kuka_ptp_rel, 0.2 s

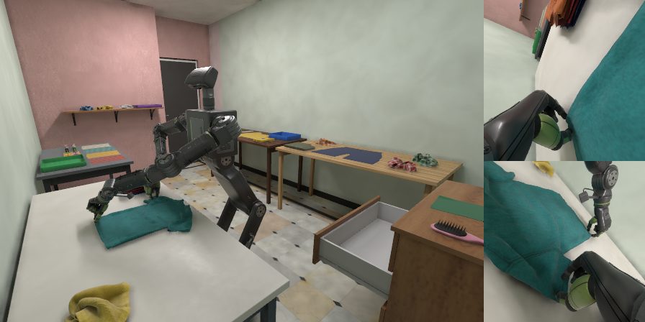R joints 50 71 -105 130 1 -43 71, 304 -217 796, 1 -1 -100, 89 46 0, 12, tips 14 28 125, 15 66 126, 6 44 74, -10 40 66, -21 39 60. L joints 60 -12 -74 25 85 -32 -78, 614 -130 794, 46 0 -89, -2 100 -1, 9, tips 14 -30 124, 15 -64 125, 7 -44 74, -10 -40 65, -22 -39 59. Torso joints 463. Base. Camera 642 1142 1370, -57 -78 -27, -81 59 -2

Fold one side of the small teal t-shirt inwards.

R: PTP_REL {A1 0.01, A2 0.17, A3 0.00, A4 0.18, A5 -0.01, A6 -0.01, A7 -0.04}
R: GRIP(3.6)
R: SET_thumb({thumb_x -0.1, thumb_y 1.2, thumb_z 0.0})
R: SET_index({index_x 0.9, index_y -1.6, index_z 0.1})
L: PTP_REL {A1 -0.01, A2 0.09, A3 -0.09, A4 0.20, A5 -0.10, A6 0.02, A7 0.21}
L: GRIP(0.0)
L: SET_thumb({thumb_x 3.3, thumb_y -25.3, thumb_z -12.4})
L: SET_index({index_x 5.3, index_y 24.1, index_z -13.2})
L: SET_middle({middle_x 0.0, middle_y 0.0, middle_z -1.0})
L: SET_ring({ring_x 0.0, ring_y 0.0, ring_z -1.0})
L: SET_little({little_x 0.0, little_y 0.0, little_z -2.0})
